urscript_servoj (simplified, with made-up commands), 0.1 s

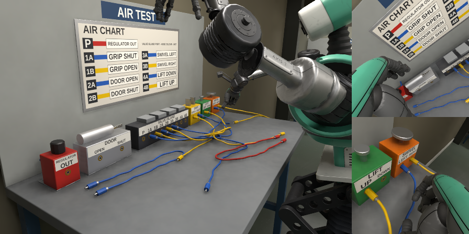R joints 125 64 -124 109 -128 77 -48, 582 -355 83, 36 11 -93, 32 -95 1, 20, tips 17 22 107, 17 71 107, 6 43 74, -10 40 66, -22 39 59. L joints 133 46 -61 85 84 -115 37, 470 239 487, 0 0 -100, -100 0 0, 96, tips 15 12 123, 21 -106 124, 4 -106 125, -13 -107 122, -28 -104 102. Torso joints 196. Base. Camera 35 911 404, 54 -80 -27, -83 -56 0
right: servoj([2.1788, 1.1118, -2.1662, 1.9100, -2.2384, 1.3457, -0.8422])
right: rq_move(201)
right: set_thumb([0.017, 0.022, 0.107])
right: set_index([0.017, 0.071, 0.107])
right: set_middle([0.006, 0.043, 0.074])
right: set_ring([-0.010, 0.040, 0.066])
right: set_little([-0.022, 0.039, 0.059])
left: servoj([2.3167, 0.7958, -1.0661, 1.4851, 1.4682, -2.0093, 0.6520])
left: rq_move(0)
left: set_thumb([0.015, 0.012, 0.123])
left: set_index([0.021, -0.106, 0.124])
left: set_middle([0.004, -0.106, 0.125])
left: set_ring([-0.013, -0.107, 0.122])
left: set_little([-0.028, -0.104, 0.102])
set_torso([0.196])
set_base([0.000, 0.000, 0.0000])

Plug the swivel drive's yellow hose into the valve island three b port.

right: servoj([2.1866, 1.2335, -2.1633, 1.9642, -2.2887, 1.2143, -1.0213])
right: set_thumb([0.016, 0.022, 0.107])
right: set_index([0.016, 0.072, 0.107])
left: servoj([2.3225, 0.7935, -1.0648, 1.4822, 1.4679, -2.0132, 0.6510])
set_torso([0.195])
set_base([0.000, 0.000, 0.0001])
